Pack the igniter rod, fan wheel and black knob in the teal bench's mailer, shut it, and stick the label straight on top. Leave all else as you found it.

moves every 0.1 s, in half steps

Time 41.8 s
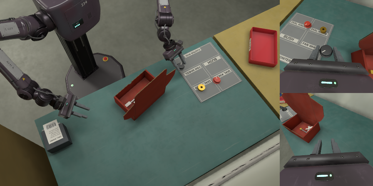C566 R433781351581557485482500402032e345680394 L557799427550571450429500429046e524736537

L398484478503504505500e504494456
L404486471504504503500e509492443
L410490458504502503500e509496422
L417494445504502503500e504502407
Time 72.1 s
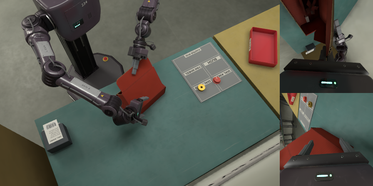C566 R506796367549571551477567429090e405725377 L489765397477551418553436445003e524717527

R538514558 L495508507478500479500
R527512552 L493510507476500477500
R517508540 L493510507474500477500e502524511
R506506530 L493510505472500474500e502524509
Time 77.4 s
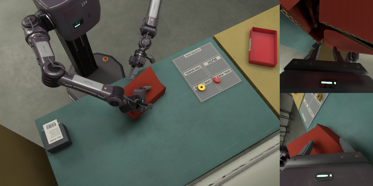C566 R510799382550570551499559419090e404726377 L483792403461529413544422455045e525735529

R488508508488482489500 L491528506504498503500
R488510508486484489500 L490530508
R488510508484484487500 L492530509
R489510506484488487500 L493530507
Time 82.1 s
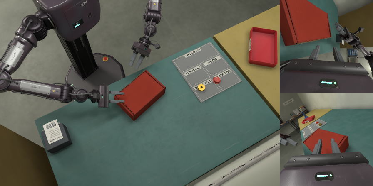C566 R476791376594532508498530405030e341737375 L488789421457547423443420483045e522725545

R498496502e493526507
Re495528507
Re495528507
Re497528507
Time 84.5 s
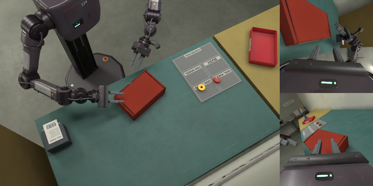C566 R475790376595530507497532405030e346789404 L488789421457547423441421484045e522725545

R439488490519518487500e460520561 L517496495492512476460
R425486487523522484500 L520496490490516469500e504502489
R425486487524522482500 L523498486490516469500
R427488488524522482500 L527502485492516470466
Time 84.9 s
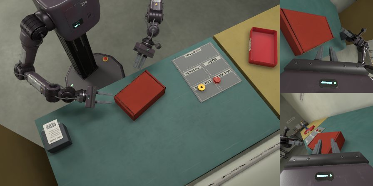C566 R461788373598520497488546412030e335792419 L493789419459551424426433495020e523725543

R427488486524522482500 L527500485492516470500
R425486485524522482500 L525500485492516470500
R425486487522522482500 L525498485490516469500
R425488487521522484500e488500583 L525500485490514469500
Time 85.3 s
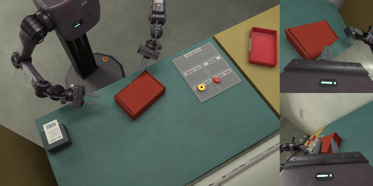C566 R442785369598508481481565426030e327792437 L500789415462555425412454511000e523723539

R425488487523522484500 L525500487492514470500
R425490487524522482500 L527500485492516470500
R425492485524522482500 L527500485492516470500
R423498485524522482500 L527500485490514469500
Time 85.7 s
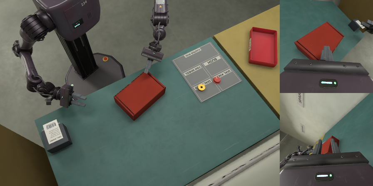C566 R426783366594501466479580443030e326790455 L506789411467558426406477524000e524720535

R423504487524522482500 L525498485490514469500
R423512487524522482500 L523498486491514472500
R423520485523522484500 L521500488494512476500e503502486
R421524485523522484500 L514500492495508485500
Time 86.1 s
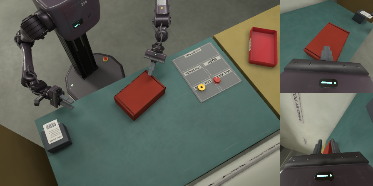C566 R409787363587497450482591462030e328787470 L511789408471560425406497534000e524720531

R423524487522522482500 L509498496496506491500
R423524487522522482500 L502498500499502496500
R421526487523522484500 L498498502500500498500
R419526486523522484500 L498500502
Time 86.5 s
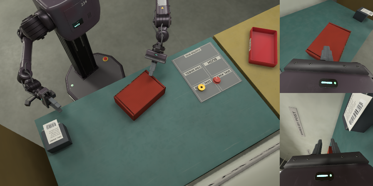C566 R392792360577496436489598482030e332784479 L512789408472560425407500536000e524720531

R423526487523522484500e526500525
R431524489521520484500
R439520490519518487500
R456514494512512490500
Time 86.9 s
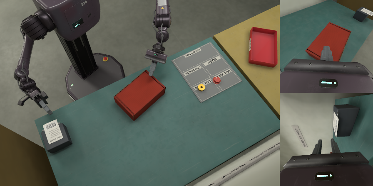C566 R379797358567499426497600497030e336784484 L512789408471560425407500536000e524720531

R474508495507508493500
R486502497
R496500501
R500500502
hold
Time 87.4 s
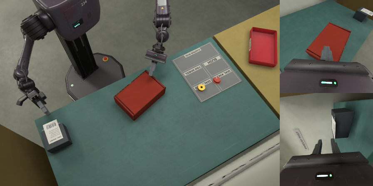C566 R375798357565500424500600500030e337784485 L512789408471560425407500536000e524720531

hold
hold
R500500500
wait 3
R500506498
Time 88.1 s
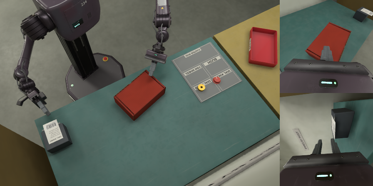C566 R376798357565500424500600500030e337784485 L512789408471560425407500536000e524720531

R500516492
R500528482500498500500
R499536473
R504532470
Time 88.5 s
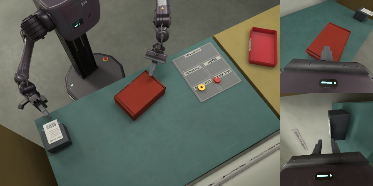C566 R376804353565500424500600500030e336786480 L512789408471560425407500536000e524720531

R509522473
R515510476
R518502479
R515498485
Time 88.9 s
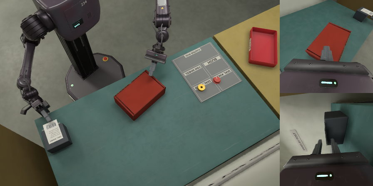C566 R379807347565500424500600500030e336790474 L512789408472560425407500536000e524720531

R508498489
hold
hold
R500498502500500500470
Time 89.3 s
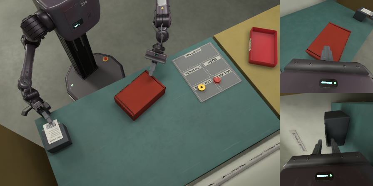C566 R380807346565500424500600500030e336791473 L512789408472560425407500536000e524720531

hold
hold
hold
hold
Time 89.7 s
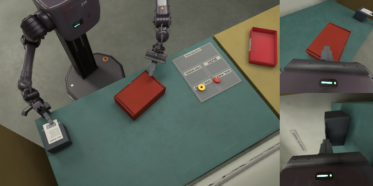C566 R380807346565500424500600500000e336791473 L512789408472560425407500536000e524720531

hold
hold
hold
R498494502
R500488500
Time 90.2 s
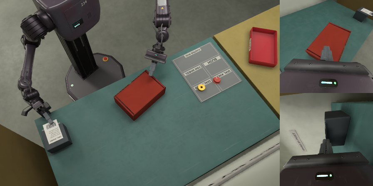C566 R380807346565500424500600500000e336790473 L512789408472560425407500536000e524720531

R500476500
R502464498
R505452497
R512442500500498500500
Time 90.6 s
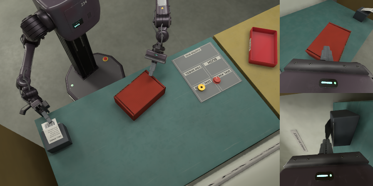C566 R381799345565500424500600500000e335790473 L512789408472560425407500536000e524720531

R529448508
R548458517500496500500
R570472530502494500500e524506513
R586486541502492502500e533508519
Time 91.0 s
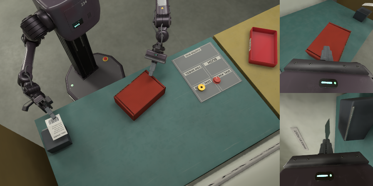C566 R392790348568501426500600501000e338790475 L512789408472560425407500536000e524720531

R593492547502492502500e532506523
R596496549502492500500
R598498550502492500500
R597496547502492500500e520500512
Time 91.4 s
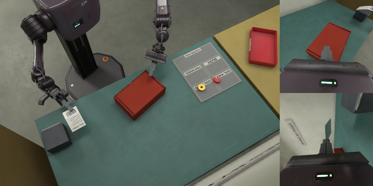C566 R413790359572503430498600502000e345791480 L512789408471560425407500536000e524720531

R597496547502490502500e507500505
R596498549502490502500e500502498
R596498549502492500500e505506495
R594498549504492501500e506510489
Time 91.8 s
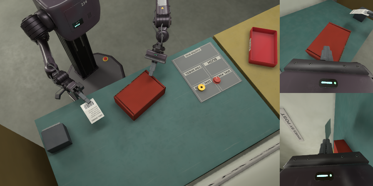C566 R435789369576505435497600504000e347791481 L512789408472560425407500536000e524720531

R596496549504492503500e513514484
R596496549502490502500e516518479
R596498549502490500500e525520476
R596496549502492500500e530522471 L498498500
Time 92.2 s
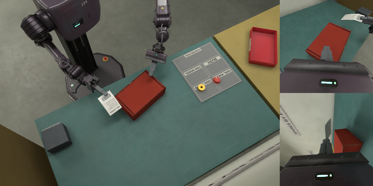C566 R454789378580507440495600505000e350795477 L512789408471560425407500536000e524720531

R596498549504492503500e536524470
R594498549504492503500e541526467
R590498548504492501500e542524463
R583502547504492503500e539522457 L496498499
